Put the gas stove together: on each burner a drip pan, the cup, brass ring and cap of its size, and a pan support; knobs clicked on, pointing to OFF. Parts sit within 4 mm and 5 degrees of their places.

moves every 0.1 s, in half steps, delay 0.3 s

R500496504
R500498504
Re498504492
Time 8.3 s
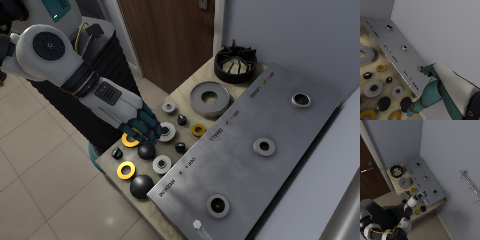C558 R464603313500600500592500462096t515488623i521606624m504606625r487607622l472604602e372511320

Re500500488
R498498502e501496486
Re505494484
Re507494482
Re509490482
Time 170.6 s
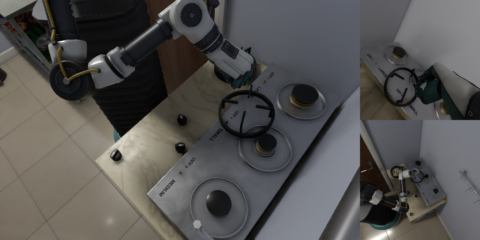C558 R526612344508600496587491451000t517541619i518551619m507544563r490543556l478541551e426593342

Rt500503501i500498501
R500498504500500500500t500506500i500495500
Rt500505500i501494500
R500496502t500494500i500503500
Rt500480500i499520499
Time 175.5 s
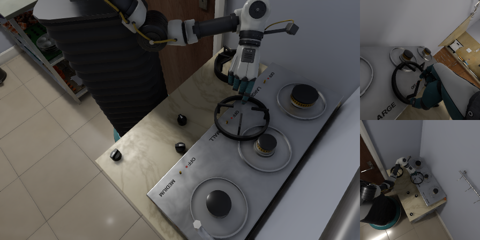C558 R537635355496599484473483405039t515509624i515584625m506543574r490541566l479539560e468604399

hold
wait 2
R496496502t500506500i500494500
hold
R496498502t500505500i500495500
Rt500504500i500496500
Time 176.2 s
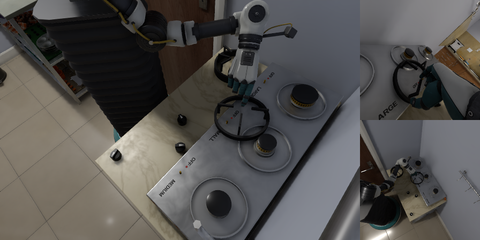C558 R538636355496599484473484405039t515509624i515584625m506543574r490541566l479539560e467604399

Ri500496500
Rt500499500i500500501
R498496502t501510499i501490499m500500499r500500499l500500499
Rt502521496i502479496m500500497r500500497l500500497
Rt502530493i503471492
Rm500500497r500500497l501500497
Rt502531492i503469491m500500497r500500497
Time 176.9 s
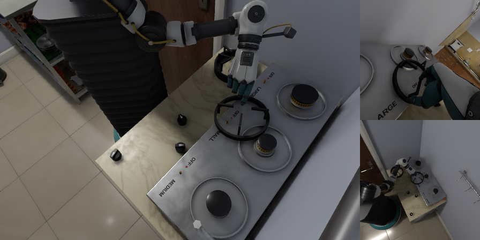C558 R537637355496599484473484405028t515516624i515576625m506543573r490541565l479539559e467604399

Rm500500497l501501498
Rm500500497r500500497l500500498
hold
Ri505470491m500500497r500501497l500500498
hold
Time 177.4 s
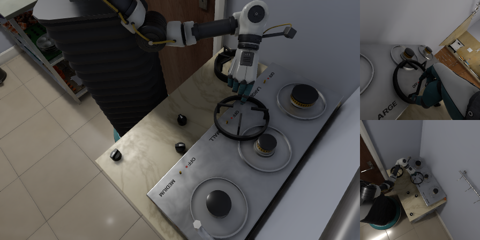C558 R537637355496599484473484405027t514517624i514575625m506544568r490541560l479540555e467604399

Rm500500497r500501498l500501498
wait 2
R498494502m500501499r500501499l500501499
R498492502
R498488502
R498484502
R498480502
R498480502
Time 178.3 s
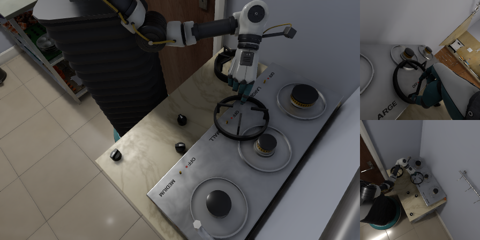C558 R537636355496599485473484405027t514517624i514575625m506545563r490542556l478541551e467604399

R498480502
R498480502
R498480502
R498482502
R498488502498500502500
